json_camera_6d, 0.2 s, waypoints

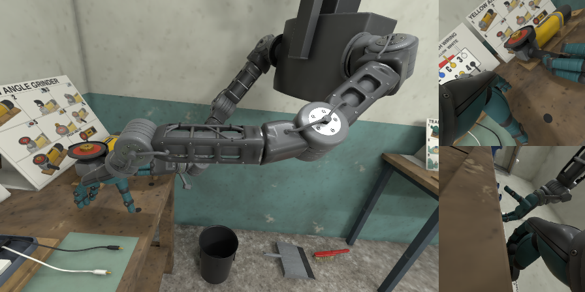R -277 74 639, -100 2 1, -1 -11 -99, 18, tips 14 29 125, 24 60 125, 8 63 125, -10 42 56. L -273 143 509, -10 90 42, 97 18 -17, 96, tips 15 12 123, 21 -106 124, 4 -106 125, -13 -107 122. Base. Camera 427, 10 -90 -43
{"right": {"position": [-0.277, 0.074, 0.639], "rotation": [0.018, 0.993, -0.114, -0.015, -0.114, -0.993], "gripper": 0.018, "thumb": [0.014, 0.029, 0.125], "index": [0.024, 0.060, 0.125], "middle": [0.008, 0.063, 0.125], "ring": [-0.010, 0.042, 0.056]}, "left": {"position": [-0.273, 0.143, 0.509], "rotation": [0.226, -0.394, 0.891, 0.970, 0.180, -0.166], "gripper": 0.096, "thumb": [0.015, 0.012, 0.123], "index": [0.021, -0.106, 0.124], "middle": [0.004, -0.106, 0.125], "ring": [-0.013, -0.107, 0.122]}, "base": [0.000, 0.000, 0.000]}

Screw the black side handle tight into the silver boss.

{"right": {"position": [-0.277, 0.074, 0.644], "rotation": [-0.005, 0.746, -0.665, -0.024, -0.665, -0.746], "gripper": 0.002, "thumb": [0.020, 0.066, 0.108], "index": [0.021, 0.042, 0.118], "middle": [0.005, 0.043, 0.116], "ring": [-0.010, 0.042, 0.057]}, "left": {"position": [-0.272, 0.143, 0.509], "rotation": [0.225, -0.393, 0.892, 0.970, 0.180, -0.166], "gripper": 0.096, "thumb": [0.015, 0.012, 0.123], "index": [0.021, -0.106, 0.124], "middle": [0.004, -0.106, 0.125], "ring": [-0.013, -0.107, 0.122]}, "base": [0.000, 0.000, -0.001]}
